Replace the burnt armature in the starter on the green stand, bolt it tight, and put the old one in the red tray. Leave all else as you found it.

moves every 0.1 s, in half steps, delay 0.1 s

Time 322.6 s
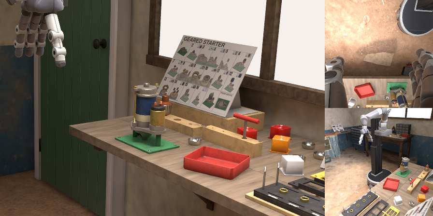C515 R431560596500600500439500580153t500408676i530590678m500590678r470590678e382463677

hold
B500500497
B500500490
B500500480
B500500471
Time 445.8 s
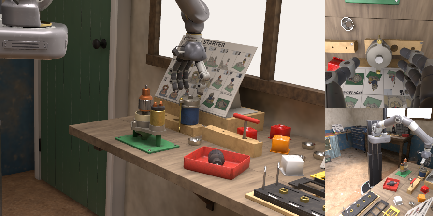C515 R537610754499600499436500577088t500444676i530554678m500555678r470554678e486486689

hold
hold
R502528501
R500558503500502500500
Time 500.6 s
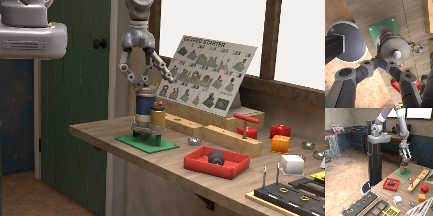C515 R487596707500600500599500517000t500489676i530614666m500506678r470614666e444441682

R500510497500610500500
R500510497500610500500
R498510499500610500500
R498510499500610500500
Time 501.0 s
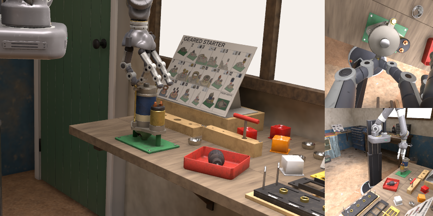C515 R487596707500600500578500438000t500489676i530614666m500506678r470614666e438443688

R498510499500610500500
R498510499500610500500
R500510500500610500500
R499510502499610502500
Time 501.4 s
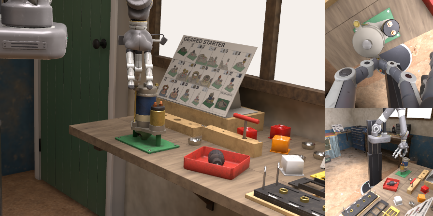C515 R486596706500600501496501400000t500489676i530614666m500506678r470614666e429447697

R499510502499602502500
R500510500498562499500
R500510500498522499500
hold
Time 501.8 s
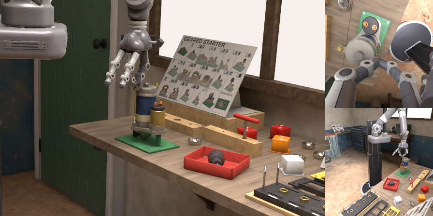C515 R486596707500600500441501419000t500489676i530614666m500507678r470614666e424450703

hold
R501500498
R501494498500492500500
R503494500500454500500
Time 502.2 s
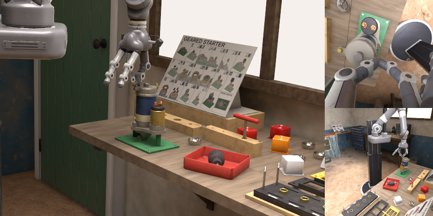C515 R486595707500600500441500419000t500489676i530614666m500507678r470614666e424449702

R503496500500414500500t500505498
R503498500500396500500t500506498m500491496
R503500500500392500500t500507497i500498501m500490495r500498501
R502500501500392500500i500497502m500489495r500497502
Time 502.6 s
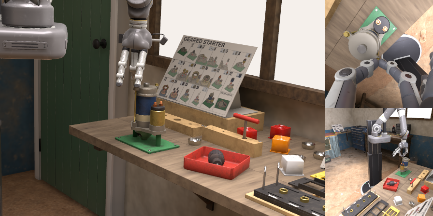C515 R487595706500600500492500400000t500489676i530614666m500507679r470614666e429446696

R502500501500392500500t500508496i500497502m500488494r500497502
R502500501500392500500t500509496i500496502m500486493r500496503
R502498501500394500500t500507497i500492505m500489495r500492505
R500498500500394500500t500502499i500492505m500496498r500492505e525492474
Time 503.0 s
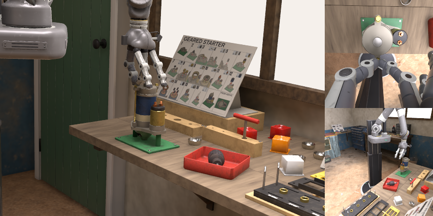C515 R487595707500600500576500436000t500489676i530609669m500507678r470610668e438442687

R500500500500394500500i500496502r500496502
R499502502500394500500t500501499i500502499m500496498r500502499
R500500503500392500500i500505497r500504497
R502498501500392500500i500505497m500496498r500505497
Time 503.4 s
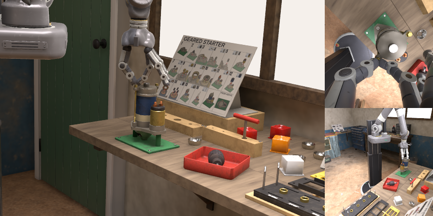C515 R487595707500600500600500503000t500488676i530604672m500508678r470604671e443441682

R500500500500394500500i500503498
R497500500500394500500i500502499
R497500500500392500500i500502499r500501499
R499500502498392499500r500501499
